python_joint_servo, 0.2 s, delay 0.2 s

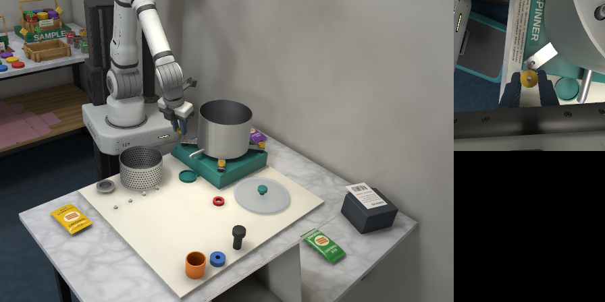R joints -4 4 129 18 55 56, 390 77 141, -13 24 -96, 90 44 -1, 23. Torso joints 415. Base. Camera 1503 -464 872, -70 46 -55, 50 86 9
arm.servo_j([-0.063, 0.068, 2.258, 0.312, 0.962, 0.977])
arm.gripper.move(0.023)
torso.move(0.415)
base.move(0.000, 0.000, 0.000)

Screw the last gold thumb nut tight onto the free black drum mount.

arm.servo_j([-0.072, 0.056, 2.276, 0.335, 0.918, 1.087])
arm.gripper.move(0.017)
